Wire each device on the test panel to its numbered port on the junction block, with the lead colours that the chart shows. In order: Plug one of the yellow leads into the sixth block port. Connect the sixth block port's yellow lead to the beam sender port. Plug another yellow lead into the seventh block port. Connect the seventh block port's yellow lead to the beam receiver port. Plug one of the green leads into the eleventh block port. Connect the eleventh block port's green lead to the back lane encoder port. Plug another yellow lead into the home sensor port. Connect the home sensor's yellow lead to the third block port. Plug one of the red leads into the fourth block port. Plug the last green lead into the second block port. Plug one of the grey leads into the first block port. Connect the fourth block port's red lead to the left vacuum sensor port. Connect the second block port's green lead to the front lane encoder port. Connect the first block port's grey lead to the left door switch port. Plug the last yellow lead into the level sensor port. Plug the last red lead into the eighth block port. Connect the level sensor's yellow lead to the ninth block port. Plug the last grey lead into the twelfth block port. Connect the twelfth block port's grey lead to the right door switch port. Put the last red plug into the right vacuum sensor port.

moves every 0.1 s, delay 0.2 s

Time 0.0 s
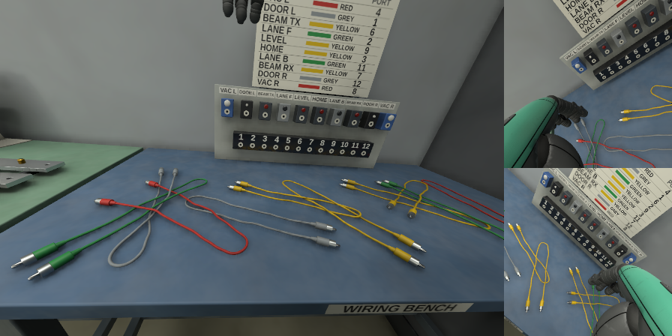C524 R588465280500600500481499598096t515488623i521606624m504606625r487607622l472604602e611491222 L499476303500600500519500402096t515512623i521394624m504394625r487393622l472396602e449484247 E488500

hold
Rm500498500
Ri498500500m500481499r500489501l500498501
Ri496500500m500456485r500458494l502476507
Ri495500500m502446462r502437467l506446496
Rm502461457r503451448l507440468
Ri498500500m502484471r502479458l505464455
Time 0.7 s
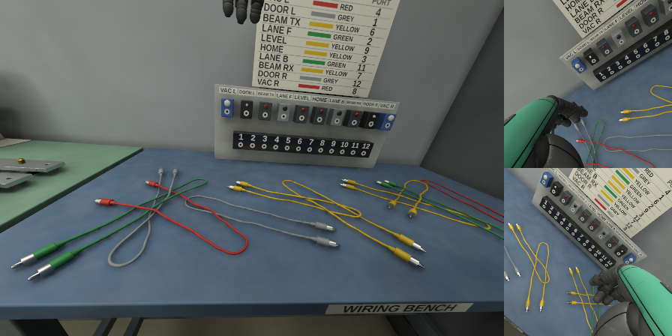C524 R588465280500600500481499598080t515488623i517606624m504559608r488560612l474575609e611491222 L499476303501600500519500402096t515512623i521394624m504394625r487393622l472396602e449484247 E488500

Rl501490466
Rm500499494
Rm500500495r500500498l500502495
Rr500500498l500501497 Lm500502500
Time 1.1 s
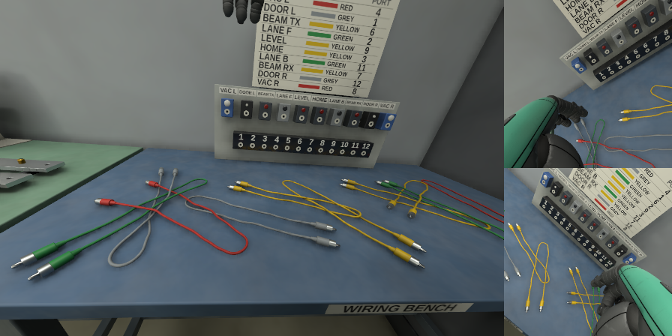C524 R588465280500600501481499598072t515488623i515605624m506543578r490539570l478538563e611491222 L499476303501600500519500402096t515512623i521394624m504394625r487393622l472396602e449484247 E488500

Rr500500498l501500498 Li498500500m500519499r500511501l500502501
Rr500500498 Li496500500m500544485r500542494l502524507
Li495500500m502554462r502563467l506554496
Lm502539457r503549448l507560468
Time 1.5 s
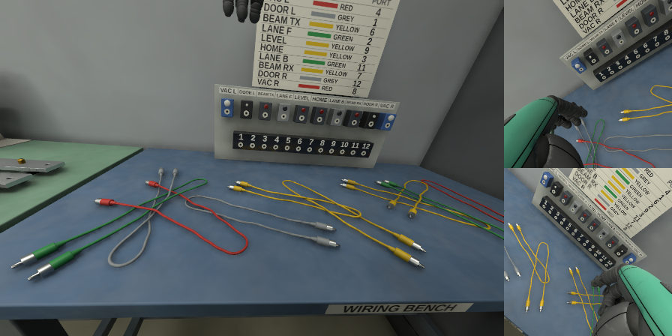C524 R588465280500600500481499598072t515488623i515606624m506544574r490539568l479539560e611491222 L499476303501600500519500402091t515512623i519394624m504418622r487412622l472403606e449484247 E488500

Rr500501499 Li498500500m502516471r502521458l504537455
Ll501510466
Lm500501494l500500487
Lm500500495r500500498l501500497
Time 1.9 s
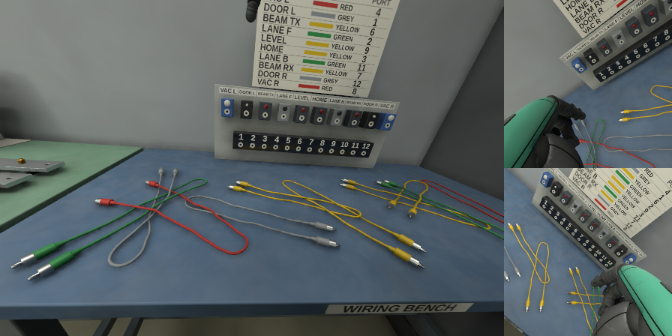C524 R588465280500600500481499598072t515488623i515606624m506544574r490540567l479539560e611491222 L499476303501600500519500402072t515512623i515395624m506456579r490460571l478462566e449484247 E488500

R500498499 L500498499r500500498l501500498
R500495498e501495498 L500494498r500500498e501495499
R500490497e502490496 L501489497r500500498e501491498
R501485496501500500500e503485494 L501485497501500500500l500499499e500486497
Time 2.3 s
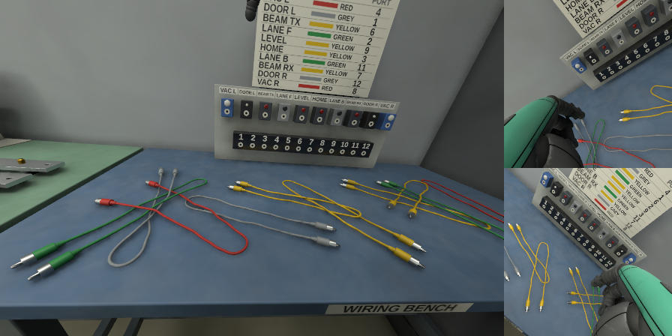C524 R588465280500600500481500598072t515488623i515606624m506544574r490540567l479539560e611490222 L499476303501600500519500402072t515512623i515394624m506456574r490461568l479462561e450484247 E488500

R501483497e504482493 L500483497e500484497
R500480498e504477492 L500479498r500499499l500499499e501481497
R500476499e503473491 L500476499e504478496
R500473499501500500500e501471491 L501473499e506476494
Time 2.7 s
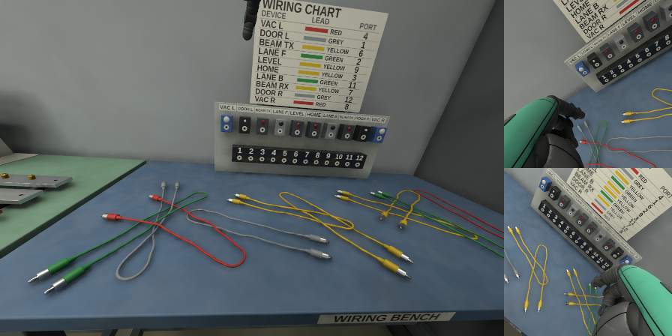C521 R587468285500600501481499598072t515488623i515606624m506544574r490540567l479539560e611493225 L498478307501600501520501402072t515512623i515394624m506456574r490460567l479461560e449488251 E488500

R500472499e500470492 L501472499501500500500e508476494
R500475499e501472493 L500475499e505478495
R500479500e503475493 L499479500e503479496
R500480501e503476493 L500480501e503479495
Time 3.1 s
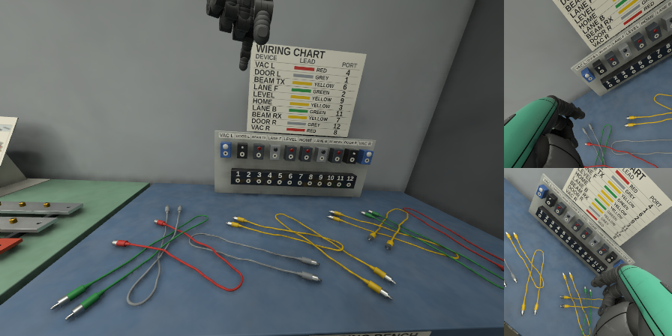C517 R586471292500600502481498598072t515488623i515606624m506544574r490540567l479539560e610495229 L497481314500600502520502402072t515512623i515394624m506456574r490460567l479461560e450492256 E488500

R500480500e503476493 L500480501e503479495
R500479500e502476494 L500479500e504480495
R500480500e502477494 L500480499e503480496
R500480500e502477494 L500481500e503480496
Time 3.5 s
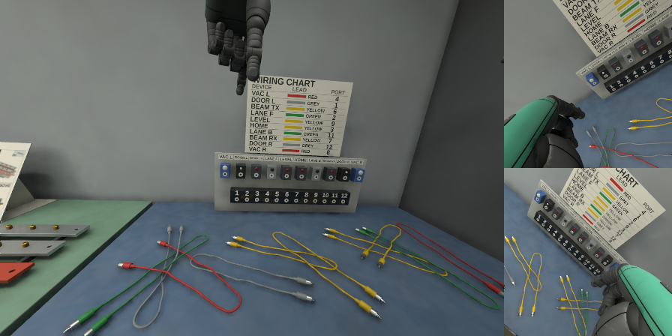C514 R585475298500600502480498598072t515488623i515606624m506544574r490540567l479539560e610497233 L495485321500600502520502402072t515512623i515394624m506456574r490460567l479461560e451496259 E488500

R500480500e503477494 L500481500e503480496
R500479500e501475494 L500478500e505479495
R500479500e501475494 L500478500e505479494
R499479500e501476495 L500480500e504480495
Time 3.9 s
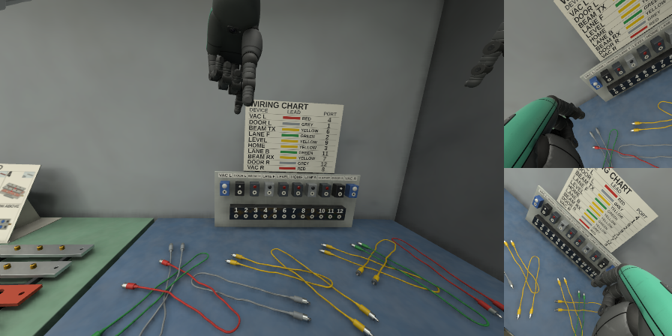C511 R583478304500600502480498598072t515488623i515606624m506544574r490540567l479539560e609498236 L494488326501600502521502402072t515512623i515394624m506456574r490460567l479461560e451499263 E488500

R499480501e501477496 L500481501e504480496
R500480501e501477496 L500480501e504480495
R500481501e501477496 L499480500e504480495
R500480500e501477496 L500480500e505480495
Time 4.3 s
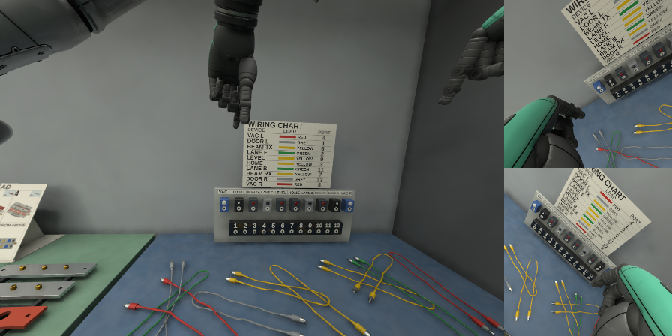C508 R582480310500600502480498598072t515488623i515606624m506544574r490540567l479539560e608499240 L493491332500600502521502402072t515512623i515394624m506456574r490460567l479461560e452501266 E488500

R500479500e500476496 L500479500e507479494
R500479500e500476496 L500479501500500500500e507479494
R500481501e500477497 L500481501e505481496
R500481501500500500500e501478497 L499482501e503481497
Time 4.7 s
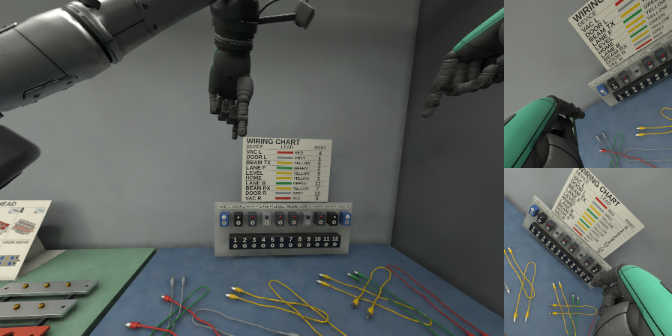C506 R581482315500600502480498598072t515488623i515606624m506544574r490540567l479539560e607500243 L492492337500600502521501402072t515512623i515394624m506456574r490460567l479461560e453503268 E488500

R499480501e500477498 L500481500e505480496
R499479500e499477498 L500479501e507479495
R499479500e499477498 L500479500500500500500e507479495
R500480500e500477498 L499480500e505480496
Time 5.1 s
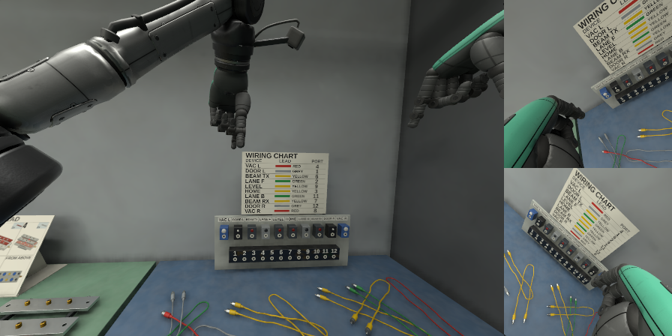C504 R580484319500600501480499598072t515488623i515606624m506544574r490540567l479539560e606500246 L491494341500600501521501402072t515512623i515394624m506456574r490460567l479461560e455504270 E488500

R500481501e500478498 L499481501e504481497
R500481501499500500500e500478498 L500481501e505480496
R499481501e500478499 L500481501e505480496
R499480501e500479499 L500481501e505480497
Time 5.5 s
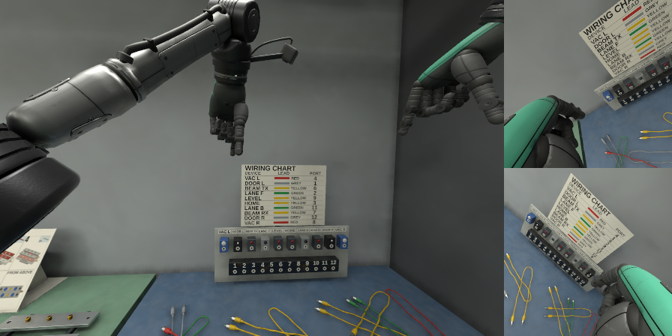C503 R579485323500600501480499598072t515488623i515606624m506544574r490540567l479539560e605500248 L490495345500600501521501402072t515512623i515394624m506456574r490460567l479461560e456505272 E488500

R500480501e501479498 L500481501499500500500e505480497
R500481501e503479498 L500481500e502481499
R500483500e505480497 L500483500e496484504
R500487500e504485498 L500487501e496488504
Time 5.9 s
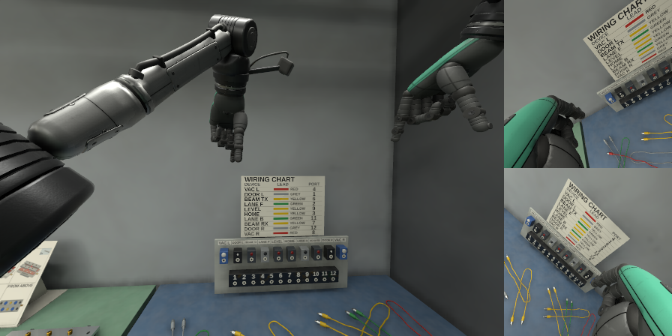C502 R579487326500600501480499598072t515488623i515606624m506544574r490540567l479539560e605501250 L489497347501600500521500402072t515512623i515394624m506456574r490460567l479461560e458507273 E488500

R500491501e502490500 L499492501e500492501
R500496501e499496501 L499496501e503497500
R500498501
L500499500
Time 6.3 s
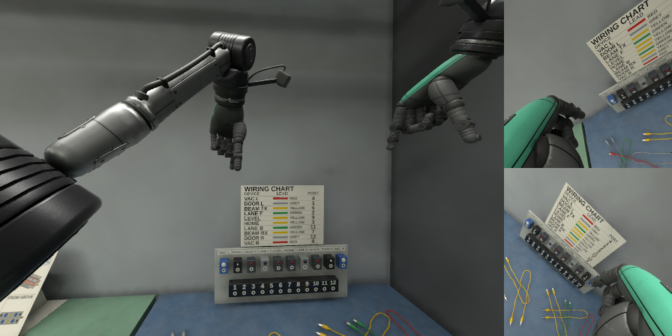C501 R578489327500600501480499598072t515488623i515606624m506544574r490540567l479539560e606502251 L489499349500600500521500402072t515512623i515394624m506456574r490460567l479461560e457509276 E488500

hold
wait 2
R501500501
R505504504500501502500
R512511508499501504500
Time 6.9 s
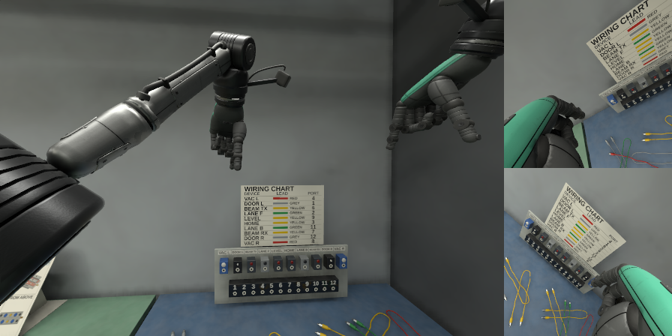C501 R579489327500600501480499598072t515488623i515606624m506544574r490540567l479539560e606502251 L489499349500600500521500402072t515512623i515394624m506456574r490460567l479461560e457509276 E488500

R518519513499501505500
R524528518498501507500
R527536522498502509500
R529545525498502511500
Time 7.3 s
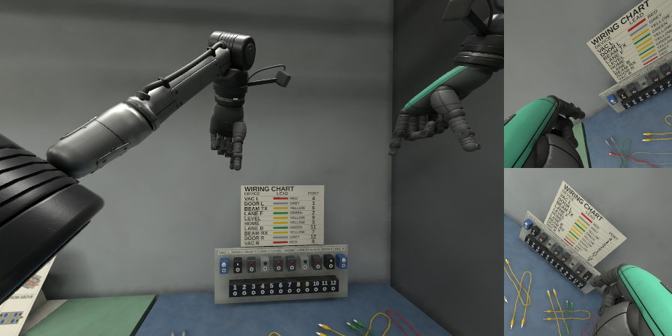C501 R584495332494600500481499598072t515488623i515606624m506544574r490540567l479539560e611508253 L489499349500600500521500402072t515512623i515394624m506456574r490460567l479461560e457509276 E488500

R528554527497502512500
R525563528496501513500
R520571529496501513500
R512579528496500514500
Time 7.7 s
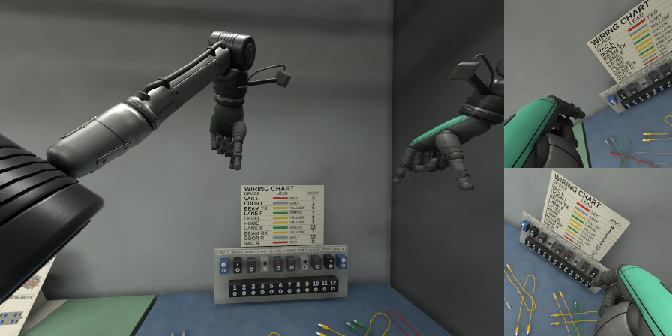C501 R595515342478597496484500599072t515488623i515606624m506544574r490540567l479539560e619524257 L489499349500600500521500402072t515512623i515394624m506456574r490460567l479461560e457509276 E488500

R503584526496499515500
R492587523496499515500
R481587520496498515500e500560508
R471585516496497514500e494560510
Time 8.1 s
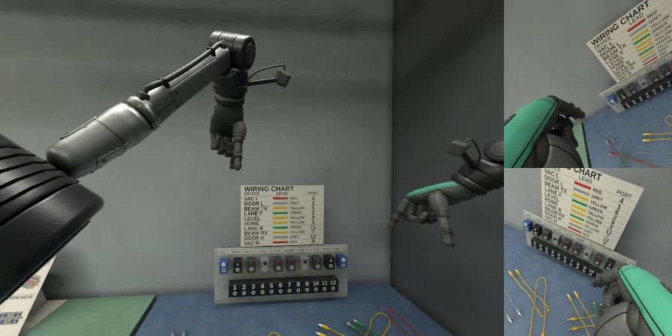C501 R598548353458590490483503598072t515488623i515606624m506544574r490540567l479539560e623548261 L489499349500600500521500402072t515512623i515394624m506456574r490460567l479461560e457509276 E488500

R464579512495496513500e489557509
R459572508495495511500e484554510
R454565504496493510500e480551511
R449555502497492509500e477545511
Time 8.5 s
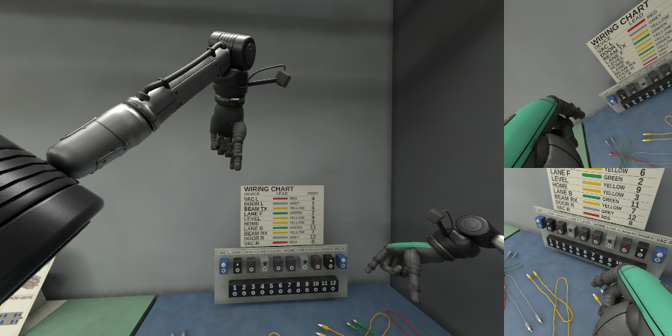C501 R585582359441579481477506597072t515488623i515606624m506544574r490540567l479539560e619572265 L489499349500600500521500402072t515512623i515394624m506456574r490460567l479461560e457509276 E488500

R447546500497493507500e476539510
R448536499498493506500e477532509
R453528497499493506500e479526507
R460520497500494505500e482520506
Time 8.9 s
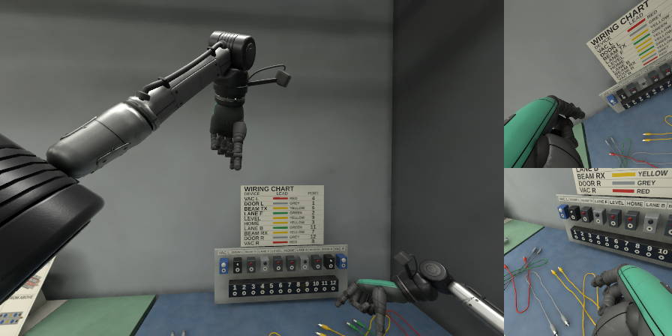C501 R563604359435570470465507594072t515488623i515606624m506544574r490540567l479539560e609589270 L489499349500600500521500402072t515512623i515394624m506456574r490460567l479461560e457509276 E488500

R469513498500496503500e486514504
R480508498500498502500
R490504498500499501500
hold
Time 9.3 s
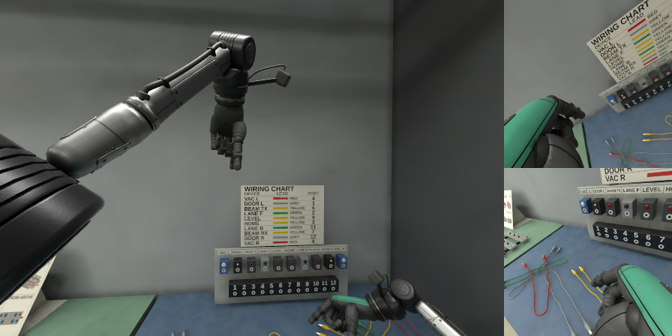C501 R548612358434566465458506590072t515488623i515606624m506544574r490540567l479539560e604595272 L489499349500600500521500402072t515512623i515394624m506456574r490460567l479461560e457509276 E488500

hold
R501499500
hold
hold
Rt500503501i500498501 L492509498501501497500t500497501i500502501
